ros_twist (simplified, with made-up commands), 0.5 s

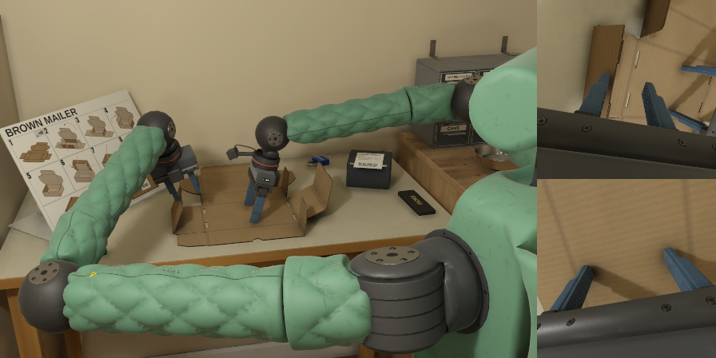R 797 165 17, 7 27 -96, 97 -26 0, 94. L 843 322 82, 26 -36 -90, -25 -92 30, 45. Camera -534 713 698, 84 -38 -38, -42 -91 -2

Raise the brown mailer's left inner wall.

right_twist: {linear: {x: 0.000, y: 0.000, z: 0.000}, angular: {x: 0.00, y: 0.00, z: 0.00}}
right_gripper: {position: 0.095}
left_twist: {linear: {x: 0.002, y: 0.075, z: -0.041}, angular: {x: 0.34, y: -0.09, z: 0.00}}
left_gripper: {position: 0.032}
